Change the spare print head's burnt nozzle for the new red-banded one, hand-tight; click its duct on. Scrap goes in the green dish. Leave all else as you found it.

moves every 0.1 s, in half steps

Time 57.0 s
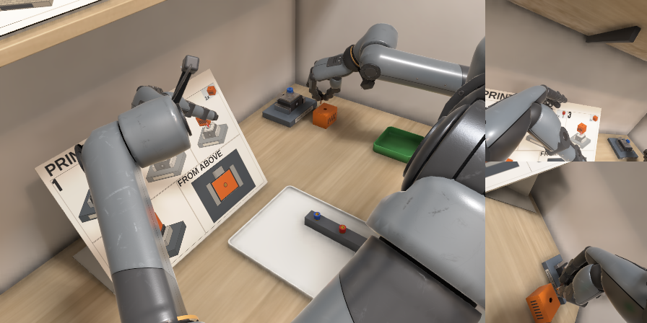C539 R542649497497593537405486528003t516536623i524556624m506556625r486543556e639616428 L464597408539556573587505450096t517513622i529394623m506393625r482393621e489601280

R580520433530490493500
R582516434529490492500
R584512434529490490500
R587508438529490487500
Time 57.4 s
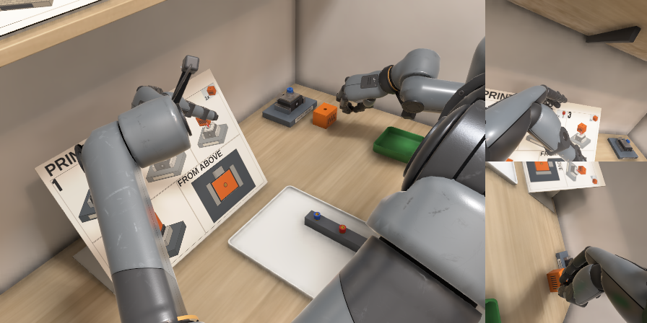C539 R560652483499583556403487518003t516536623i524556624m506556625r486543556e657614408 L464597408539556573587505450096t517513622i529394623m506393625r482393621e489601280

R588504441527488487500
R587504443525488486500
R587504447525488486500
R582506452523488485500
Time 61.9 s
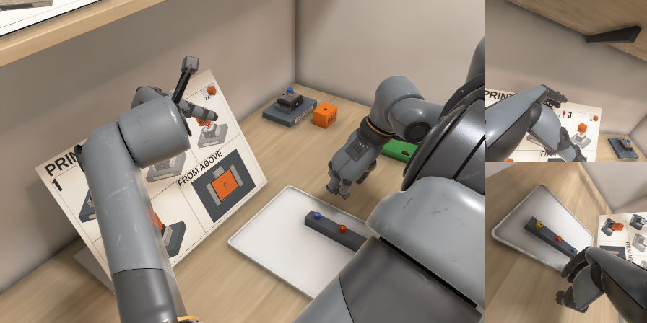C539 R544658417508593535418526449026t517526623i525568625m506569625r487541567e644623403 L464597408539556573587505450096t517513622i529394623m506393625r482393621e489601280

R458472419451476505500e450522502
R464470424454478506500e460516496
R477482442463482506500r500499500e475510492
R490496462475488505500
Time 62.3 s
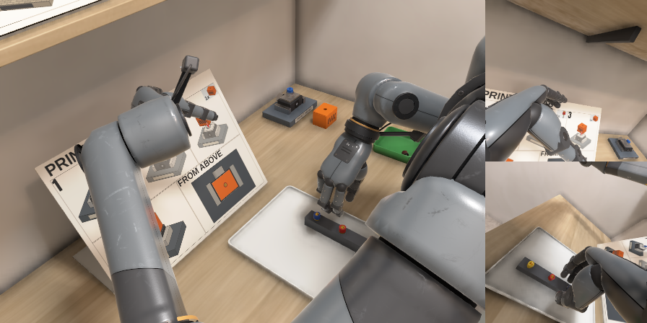C539 R537653400501600506428505431027t517525624i525568625m506568625r487541567e635626403 L464597408539556573587505450096t517513622i529394623m506393625r482393621e489601280

R497502483485494504500
hold
hold
hold
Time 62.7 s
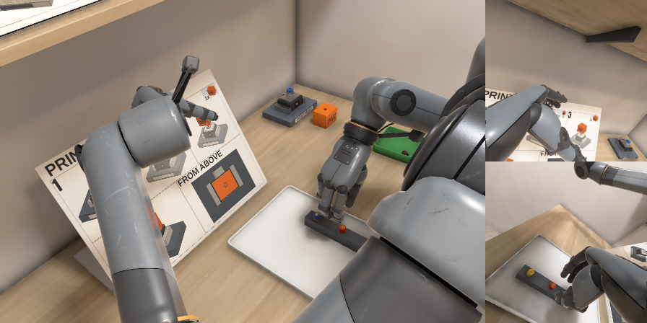C539 R536653398500600500430500429027t517525624i525568625m506568625r487540567e635627402 L464597408539556573587505450096t517513622i529394623m506393625r482393621e489601280

R502512492
R504526484
R504532487
R504530493
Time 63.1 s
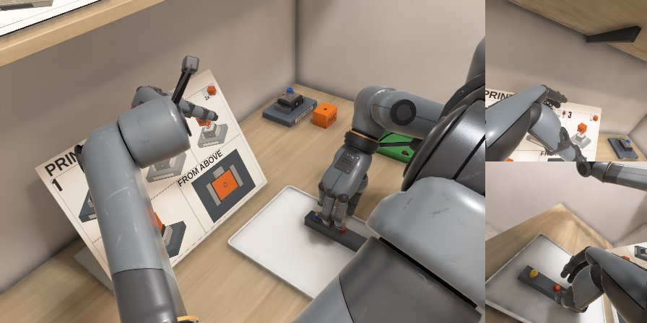C539 R537657395500600500430500429027t517525624i525568625m506568625r487540567e637626401 L464597408539556573587505450096t517513622i529394623m506393625r482393621e489601280

R502526496
R501522498t500504500i500497500m500497500
R500514500t500506500i500495500m500495500
R500506500500498500500i499495500m500495500
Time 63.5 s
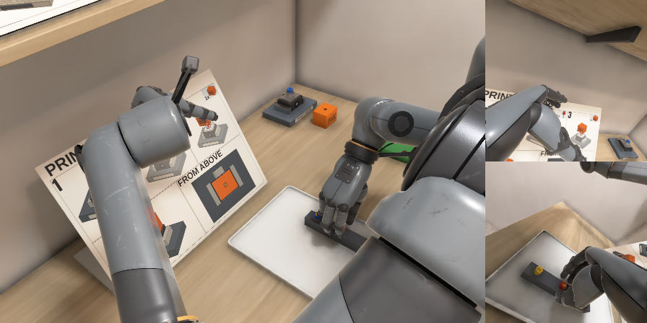C539 R537662395500600499430500429021t517528624i525566625m506566625r487540567e638626400 L464597408539556573587505450096t517513622i529394623m506393625r482393621e489601280

Rt500505500i499494500m500494500
Rt500505500i499494500m500494500
Rt500505500i499494500m500494500
Rt500505500i499494500m500494500
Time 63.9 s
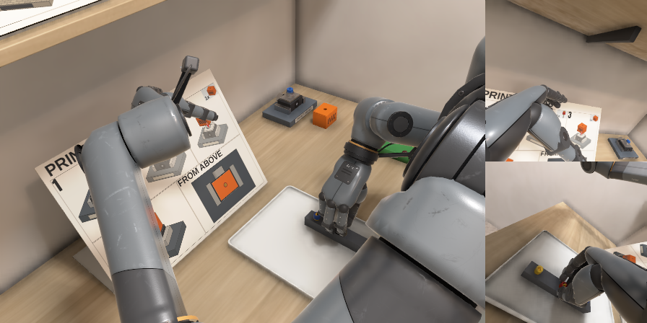C539 R537662395500600499430500428009t517534624i525559625m506559625r487540567e638626401 L464597408539556573587505450096t517513622i529394623m506393625r482393621e489601280

Rt500501500i500499500m500494500
Rt500505499i500497499m500498499
Rt501511496i500495497m500497497r500500498
Rt501513496i499494498m500496497r500500497
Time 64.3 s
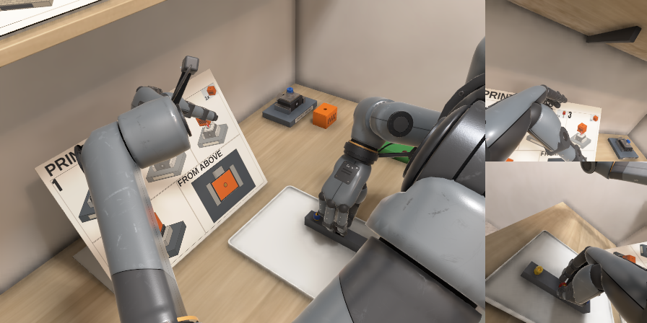C539 R537662395500600500430500428006t517535624i524558625m506557625r487540567e638626401 L464597408539556573587505450096t517513622i529394623m506393625r482393621e489601280

Rt501511496r500500497
Rr500500497
R500498500r500500497
R500492500r500500497
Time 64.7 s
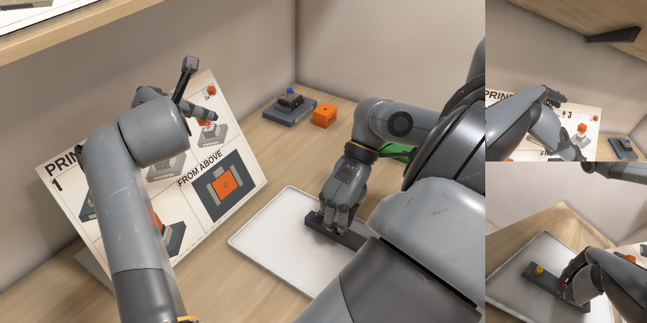C539 R537662395500600499430500428005t517536623i524558625m506557625r487540562e638626401 L464597408539556573587505450096t517513622i529394623m506393625r482393621e489601280

R500484500
R500478500i499493498r500500497e496502496
R500476500
R500474500m500495497r500501497
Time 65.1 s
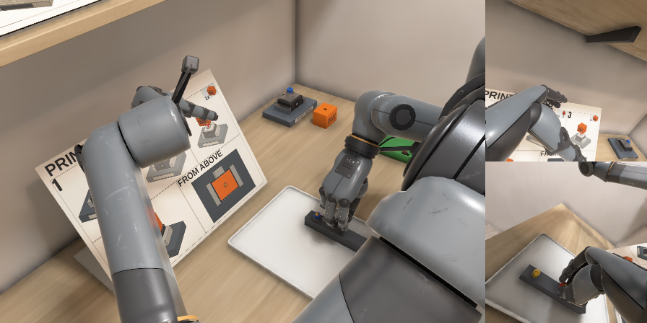C539 R537658395500600499430499428005t517536623i524558625m506557625r487540559e637626400 L464597408539556573587505450096t517513622i529394623m506393625r482393621e489601280

R500476500t501511496
R502486501i499493497m500495497r500501499
Rt501512496m500495498r500501499
R500498500r500502499
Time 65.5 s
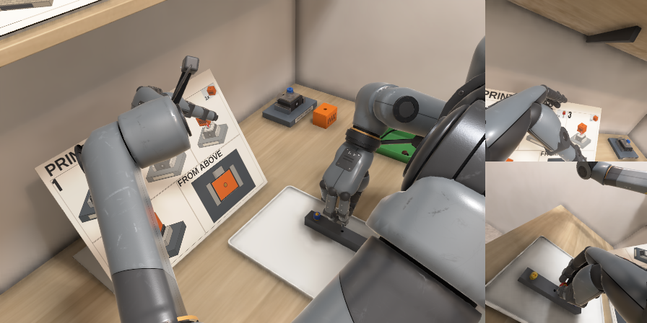C539 R537655395500600500430500428005t517536623i524557625m506557624r487541557e636626401 L464597408539556573587505450096t517513622i529394623m506393625r482393621e489601280

Rt502513496
R499498502
R498488517m500494497
R494480539500502500500t502513496i499492497
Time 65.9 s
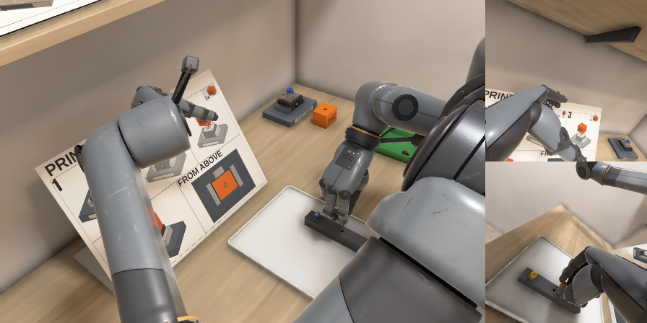C539 R537653396500600499430499428005t517536623i524557625m506557624r486543556e636626402 L464597408539556573587505450096t517513622i529394623m506393625r482393621e489601280

R490482569
R487490594501504498500e471504535
R485496606500504500500t502514495e468502538
R484500608500506500500e469500540
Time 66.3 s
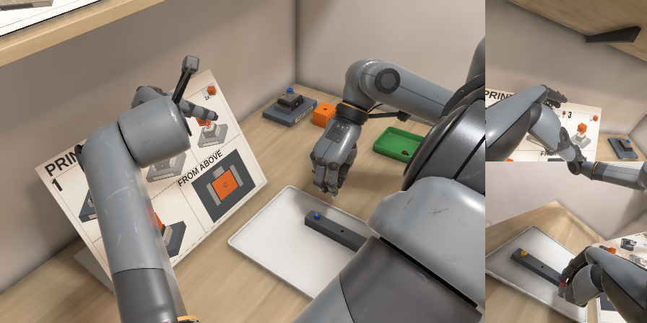C539 R534651414500600500428500430005t517536623i524557625m506557624r486543556e630627409 L464597408539556573587505450096t517513622i529394623m506393625r482393621e489601280

R485500606502508501500e470498543
R485498606503510499500e469496545
R485496606500512500500e469492545
R485496606500512500500e469490545
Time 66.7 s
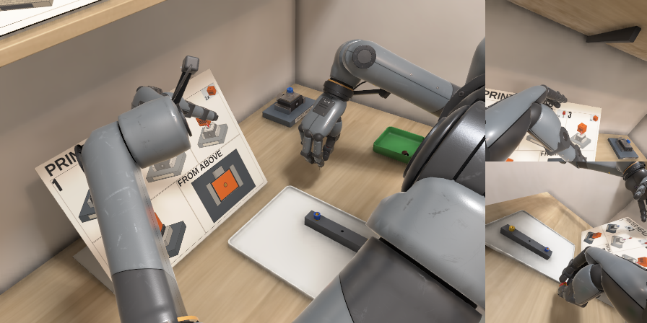C539 R531650438500600500424500435005t517536623i524557625m506557624r486543556e623626418 L464597408539556573587505450096t517513622i529394623m506393625r482393621e489601280

R487494607502514501500e469488545
R487492607502516501500e467484544
R487490607500518500500
R485490606500520500500
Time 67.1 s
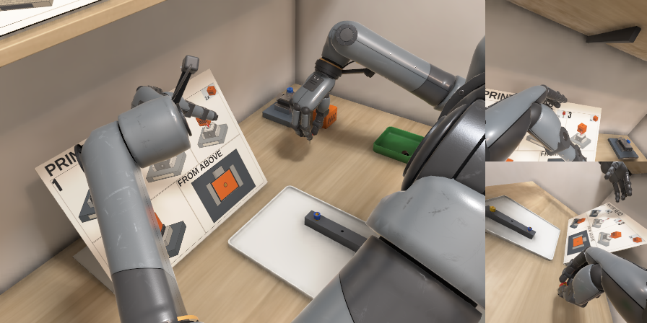C539 R528649461500600499417499445005t517536623i524557625m506557624r486543556e616623428 L464597408539556573587505450096t517513622i529394623m506393625r482393621e489601279

R485488606503522499500
R486484605503524499500
R488482606502526501500
R488482606502526501500
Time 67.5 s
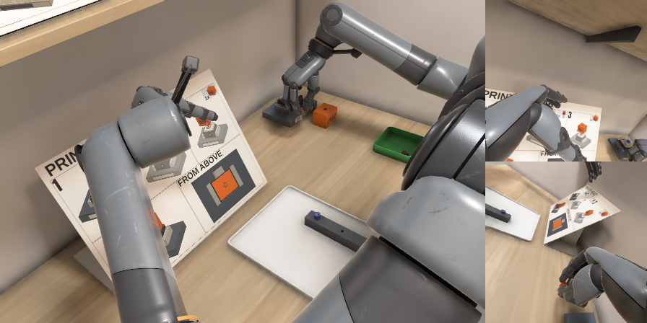C539 R525645484500600500408500460005t517536623i524557625m506557624r486543556e608617438 L464597408539556573587505451096t517513622i529394623m506393625r482393621e489601279

R489480604502528501500
R488478606503530499500
R487480603503532499500
R488482597503530499500
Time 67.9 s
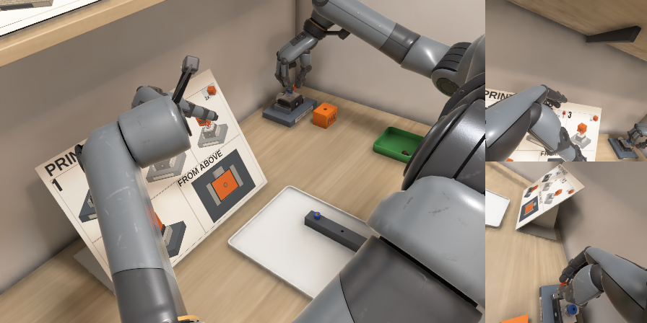C539 R522641507500600500402500481005t517536623i524557625m506557624r486543556e600608447 L464597408539556573587505451096t517513622i529394623m506393625r482393621e489601279

R490492573502524501500
R496502549502518501500
R499506524503510499500
hold
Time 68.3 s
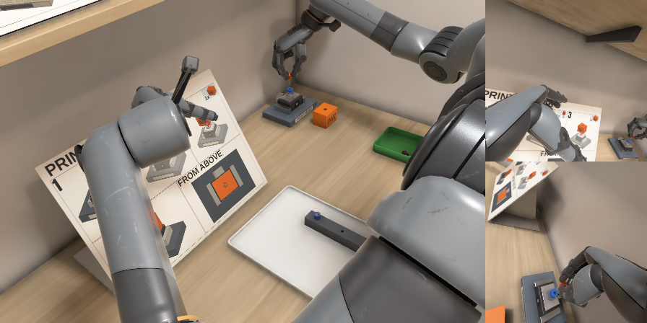C539 R521640518500600500400500494005t517536623i524557625m506557624r486543556e595603451 L464597408539556573587505450096t517513622i529394623m506393625r482393621e489601279

hold
hold
hold
R500500500499500502500
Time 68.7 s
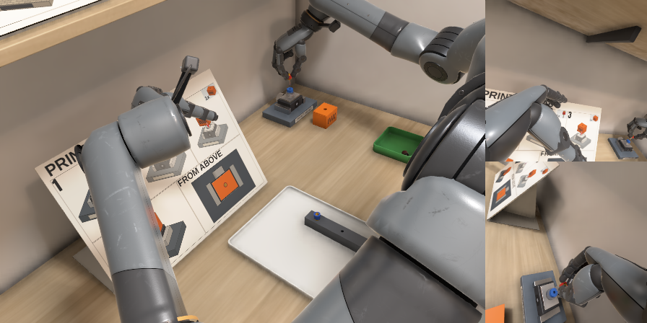C539 R521641518500600500400500494005t517536623i524557625m506557624r486543556e595603451 L464597408539556573587505450096t517513622i529394623m506393625r482393621e489601280

R502504501498500504500
R504508502497500505500
R504510502
R502508501
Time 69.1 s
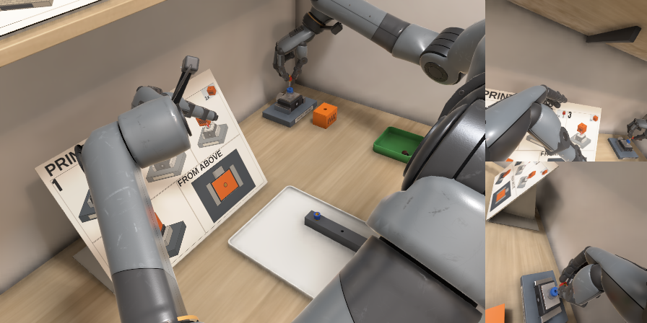C539 R521642519497600499400497494005t517536623i524557625m506557624r486543556e596603451 L464597408539556573587505450096t517513622i529394623m506393625r482393621e489601280

R501508498
R499508497
R500508500
R500508500
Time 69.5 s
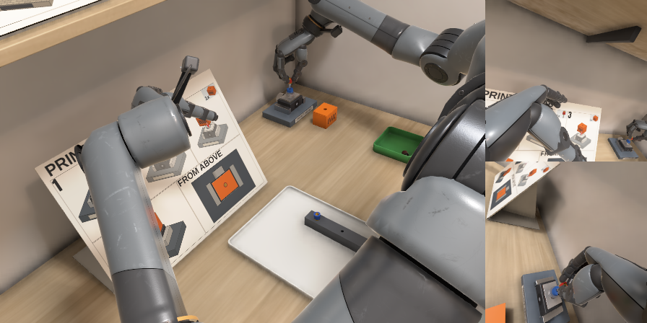C539 R521644519497600499400497494005t517536623i524557625m506557624r486543556e596604451 L464597408539556573587505450096t517513622i529394623m506393625r482393621e489601280

R500510500
R500510500
R500510500
R500508500
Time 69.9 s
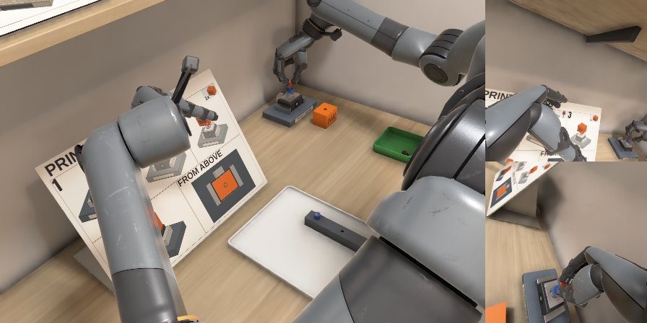C539 R521646519497600499400497494005t517536623i524557625m506557624r486543556e595604451 L464597408539556573587505450096t517513622i529394623m506393625r482393621e489601280

R500508500
R500508500
R501506498
hold
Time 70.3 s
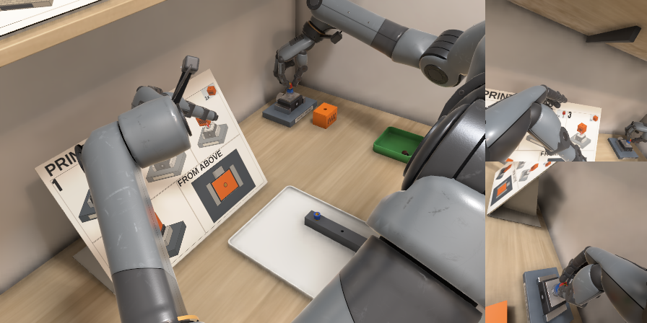C539 R521648519497600499400497494005t517536623i524557624m506557624r486543556e595604450 L464597408539556573587505450096t517513622i529394623m506393625r482393621e489601280

hold
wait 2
R498500499500546500500t502516494i499490496m500493497
R496500498500592500500t503523491i499487495m500490495e525568436
R496500498502612501500t503525490i499487495
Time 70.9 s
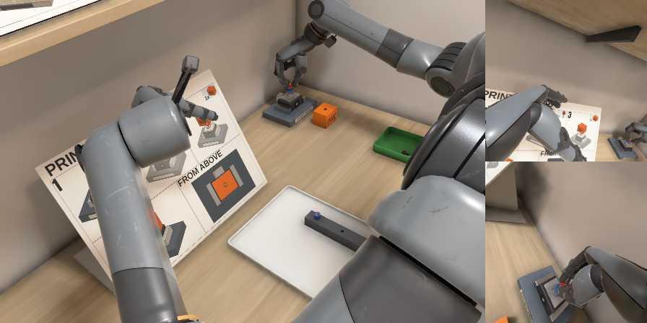C539 R521648519498600500404498527004t517536623i524556624m506556624r486543556e598611444 L464597408539556573587505450096t517513622i529394623m506393625r482393621e489601280

R496500498500614500500m500490495
R496500500500612500500
R494500499502612501500
R494500499501612498500e442498473
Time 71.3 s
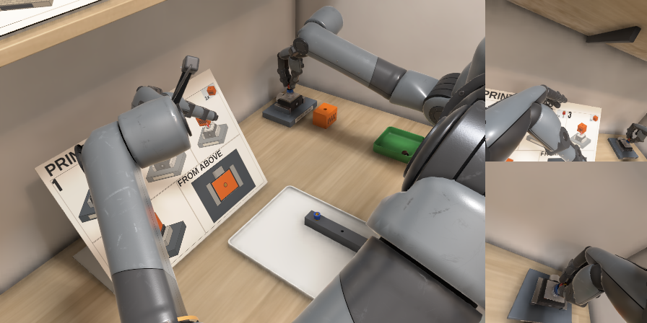C539 R521648519498600502455498589004t517536623i524556624m506556624r486543556e592619431 L464597408539556573587505450096t517513622i529394623m506393625r482393621e489601280

R493500501501604498500t503519493i499490496m500492496e446482500
R495498502503566499500t501506498i500496499m500497499
R497498501502526501500t500499500i500501500m500501500
Rt500499500i500501500
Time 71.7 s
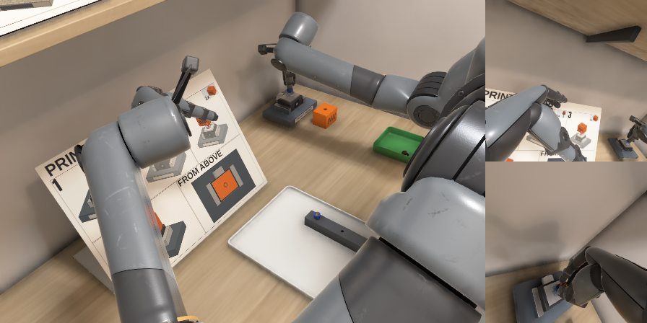C539 R520648519499600503504497600006t516535623i524557625m506557625r486543556e584617431 L464597408539556573587505450096t517513622i529394623m506393625r482393621e489601280

Rt501499500i500502500m500502500
Rt501498500i500503500m500502500
Rt501495500i501507500m500506500r500499502
Rt500495500m500506500r500499505
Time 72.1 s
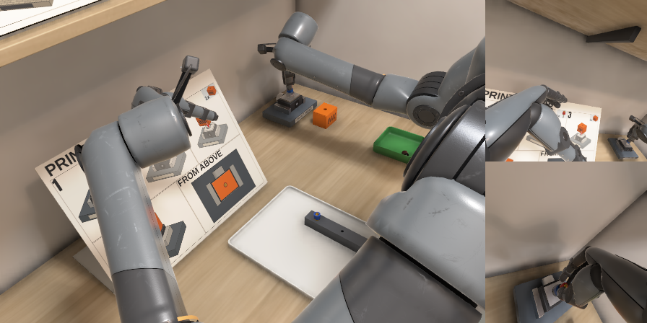C539 R520648519499600503504497600012t517532623i525561625m506561625r486543557e584616431 L464597408539556573587505450096t517513622i529394623m506393625r482393621e489601280

Rm500505500r500497506
Rm500502500r500498506
R502502505498500499500r500499505
R502504510r500500504
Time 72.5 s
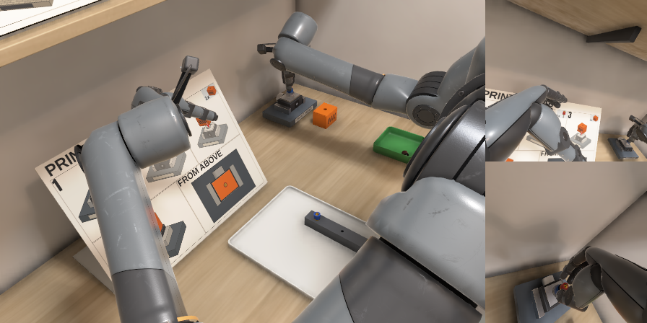C539 R520648519499600503504498600020t517528623i525565625m506566625r487540564e584616431 L464597408539556573587505450096t517513622i529394623m506393625r482393621e489601279

R502502514496500498500
R500502513
R499502511498502499500
R498502508t501503500
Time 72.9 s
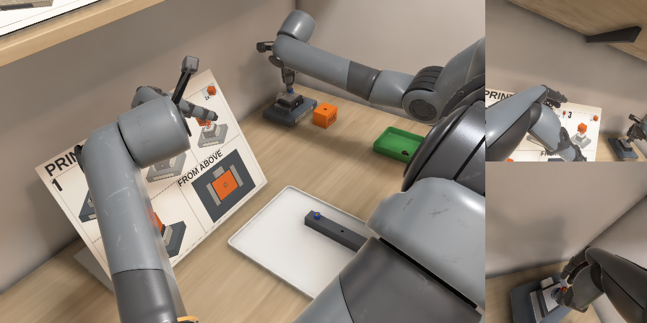C539 R520648521500600501504499600024t516525624i525565625m506566625r487540566e582614433 L464597408539556573587505450096t517513622i529394623m506393625r482393621e489601279

R496502507t501505499 L501500503
R496502507t501506499
R496500507t501508499
R496500507
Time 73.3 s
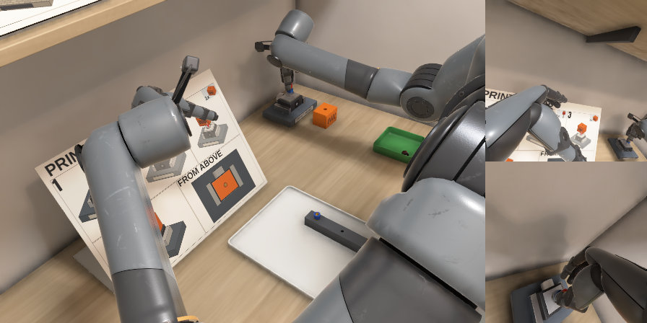C539 R519649522500600500505500600025t516524624i525565625m506566625r487540566e581613434 L464597408539556573587505450096t517513622i529394623m506393625r482393621e489601280

R497500510t501509499 L500500500
R499500511t501509498
R502500510t500509498
R502500510
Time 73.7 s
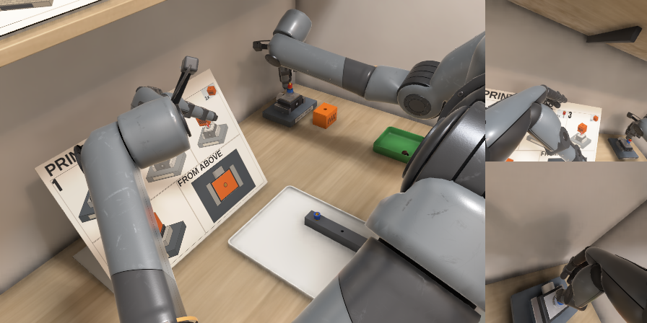C539 R518649524500600500505500600018t519530623i525565625m506566625r487540566e580612435 L464597408539556573587505450096t517513622i529394623m506393625r482393621e489601280

R504500509
R503500508t498502500
R503500508t498499500
R503500508t498498500
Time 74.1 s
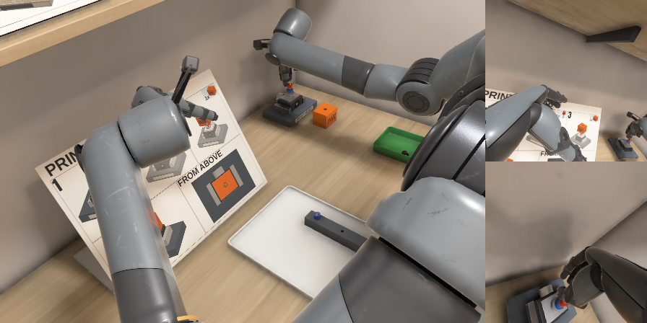C539 R519649526500600500505500600014t517535623i525565625m506566625r487540566e580611436 L464597408539556573587505450096t517513622i529394623m506393625r482393621e489601280

R502502505500498500500t499496501
R504500506t499495501
R506500505t499495501
R508500502t499495501
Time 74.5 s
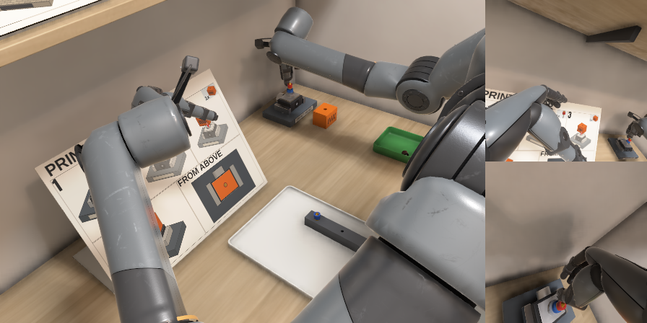C539 R519649527500600501504499600018t517531623i525565625m506566625r487540566e580611437 L464597408539556573587505450096t517513622i529394623m506393625r482393621e489601280

R509502500
R511502501t498495501
R512502499
R512502495
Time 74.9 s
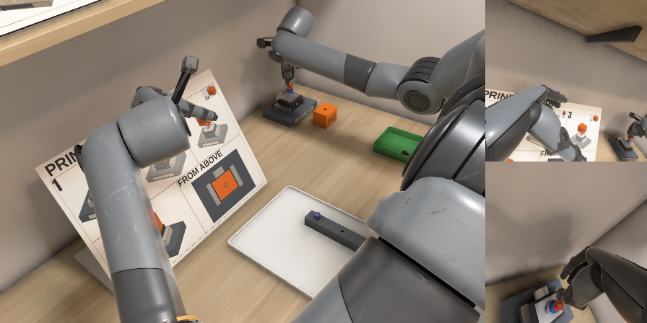C539 R521649528500600501504499600018t518531624i525565625m506566625r487540566e581611437 L464597408539556573587505450096t517513622i529394623m506393625r482393621e489601280

R513502493t497495500
R513502493t497493500
R509502491t497492501
R504502491t498492501
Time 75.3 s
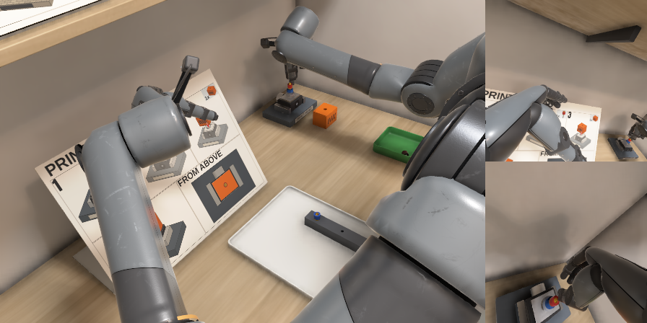C539 R523649527500600501504499600018t516531623i525565625m506566625r487540566e583613436 L464597408539556573587505450096t517513622i529394623m506393625r482393621e489601280

R501504489t498492501
R499504488t499492501
R497502487t500493501
R496500489t502494501
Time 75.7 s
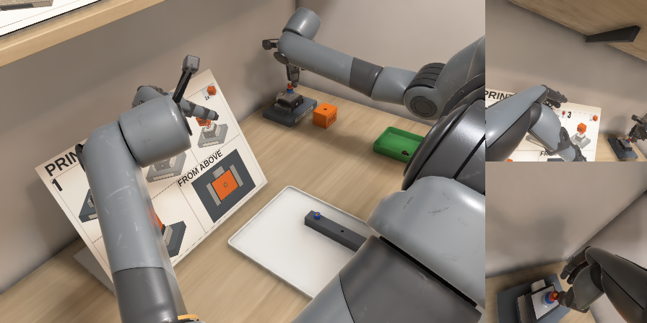C539 R524649525500600500504499600022t514526623i525565625m506566625r487540566e584614435 L464597408539556573587505450096t517513622i529394623m506393625r482393621e489601280

R496500489
R495500491t503498501
R494500490t504499501
R493500492t504501501
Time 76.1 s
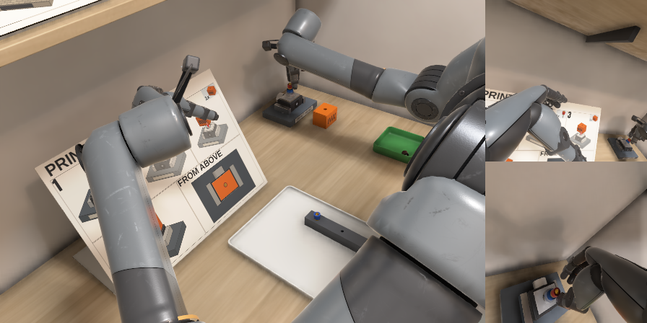C539 R524649524500600500504500600025t514524624i525565625m506566625r487540566e584615434 L464597408539556573587505450096t517513622i529394623m506393625r482393621e489601280

R493500492t504502501 L498500499
R492500494t504503500
R491500496t504504500
R490500497t504505499
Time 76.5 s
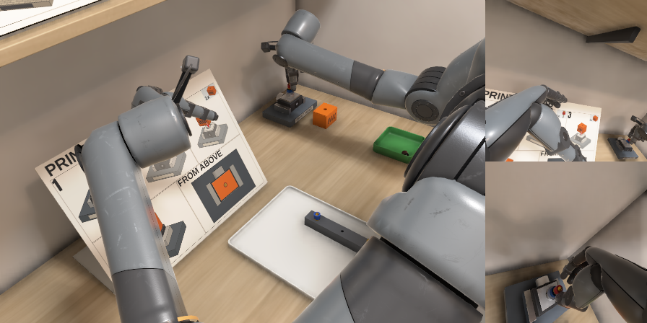C539 R523649522500600500504500600025t515524625i525565625m506566625r487540566e584615433 L464597408539556573587505450096t517513622i529394623m506393625r482393621e489601280

R490500497t505506499
R489498499t505507499
R488498501t504507499
R488498501t503508498
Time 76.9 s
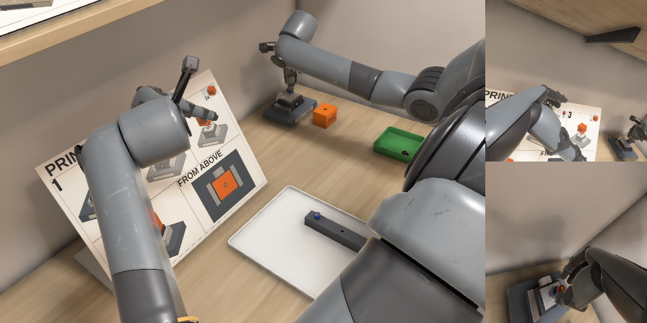C539 R521649522501600500504500600025t518524625i525565625m506566625r487540566e583615433 L464597408539556573587505450096t517513622i529394623m506393625r482393621e489601279

R491500504t503509498
R495500506t502509498 L501500503
R495498506t501509498
R496498507t500509498
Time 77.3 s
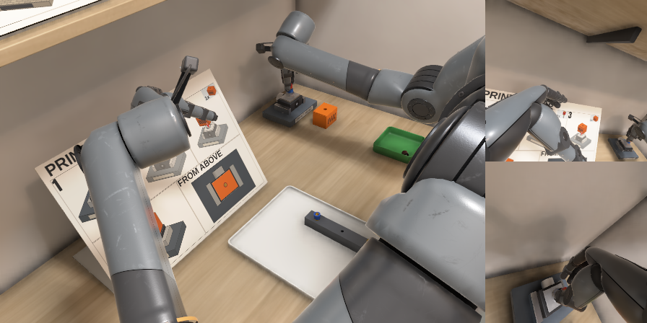C539 R520649522500600500504500600022t520527624i525565625m506566625r487540566e582614434 L464597408539556573587505451096t517513622i529394623m506393625r482393621e489601280

R496498507t499509498
R498498508t498509498
R500498509 L502500501
R500498509t497506499
